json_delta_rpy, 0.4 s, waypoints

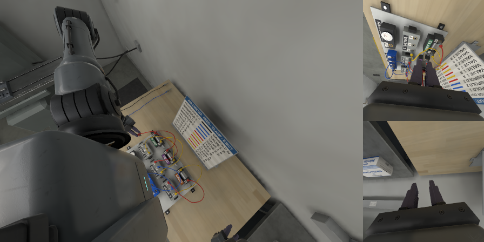R 299 -276 216, 68 1 -73, -18 97 -16, 31. L 12 357 189, 32 -42 -85, 90 41 13, 13. Base. Head 68 69. Camera 181 52 964, 14 34 -93, 93 -37 0

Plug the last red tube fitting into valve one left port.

{"right": {"position": {"x": 0.1, "y": -0.2, "z": 0.1}}, "left": {"position": {"x": -19.8, "y": -21.8, "z": -56.9}, "rotation": {"roll": -6.4, "pitch": 4.6, "yaw": 4.0}, "grip": 0.00}, "base": {"forward": 0.1, "left": 0.1, "turn_left": 0.0}, "head": {"pan": -0.1, "tilt": 0.0}}
